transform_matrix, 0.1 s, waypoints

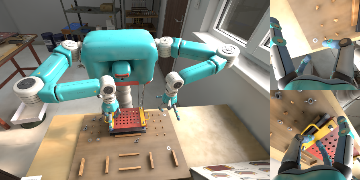R 346 -72 102, 5 -3 -100, 4 100 -2, 10, tips 0 -12 121, 75 0 122, 0 12 121, -75 0 121. L 306 253 77, 0 0 -100, 39 -92 0, 43, tips 0 33 115, 97 0 108, 0 -24 111, -97 0 108. Base. Camera 767 -1 671, -73 10 -67, 12 99 1
right matrix: -0.998 0.036 0.054 0.346 0.034 0.999 -0.026 -0.072 -0.055 -0.024 -0.998 0.102; gripper: 0.010; thumb: 0.000 -0.012 0.121; index: 0.075 0.000 0.122; middle: 0.000 0.012 0.121; ring: -0.075 0.000 0.121
left matrix: 0.919 0.393 -0.005 0.306 0.394 -0.919 0.003 0.253 -0.003 -0.004 -1.000 0.077; gripper: 0.043; thumb: 0.000 0.033 0.115; index: 0.097 0.000 0.108; middle: 0.000 -0.024 0.111; ring: -0.097 0.000 0.108
base: 0.000 0.000 0.000

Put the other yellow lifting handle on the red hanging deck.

right matrix: -0.998 0.036 0.055 0.347 0.034 0.999 -0.026 -0.073 -0.056 -0.024 -0.998 0.101; gripper: 0.001; thumb: 0.000 0.002 0.113; index: 0.076 0.000 0.122; middle: 0.000 -0.007 0.109; ring: -0.075 0.000 0.122
left matrix: 0.928 0.372 -0.005 0.306 0.372 -0.928 -0.004 0.253 -0.006 0.002 -1.000 0.061; gripper: 0.033; thumb: 0.000 0.025 0.112; middle: 0.000 -0.021 0.111
